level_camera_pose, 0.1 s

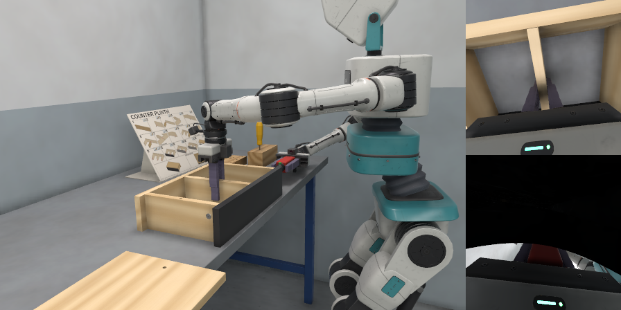R 166 352 1365, -45 -1 -89, 89 0 -45, 42. L -57 369 1115, 0 100 1, 46 -1 89, 18. Base. Camera 420, -1 21 98, 100 3 0
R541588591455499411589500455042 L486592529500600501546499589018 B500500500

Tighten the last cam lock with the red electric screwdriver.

R541588590455500411589500455032 L486591529500600500546500589000
